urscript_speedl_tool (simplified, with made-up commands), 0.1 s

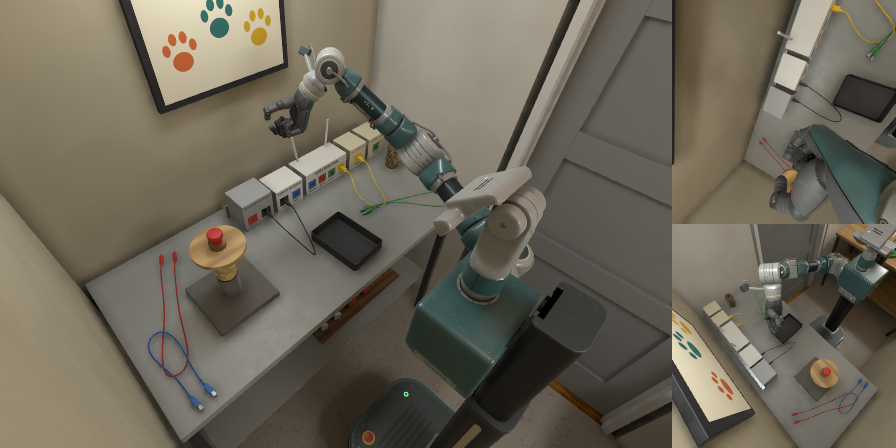R -169 534 854, -89 27 -37, 15 94 31, 14, tips 17 27 107, 17 67 108, 7 43 74, -10 40 66, -21 39 60. Base. Camera 961, 2 73 69, 100 -2 0

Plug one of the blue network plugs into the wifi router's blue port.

speedl(in_tool([-0.007, -0.001, -0.011, 0.00, 0.00, 0.00]), a=5)
rq_move(219)
set_thumb([0.000, 0.000, 0.000])
set_index([0.000, 0.000, 0.000])
set_middle([0.000, 0.000, 0.000])
set_ring([0.000, 0.000, 0.000])
set_little([0.000, 0.000, 0.000])
set_base([0.020, 0.031, 0.00])
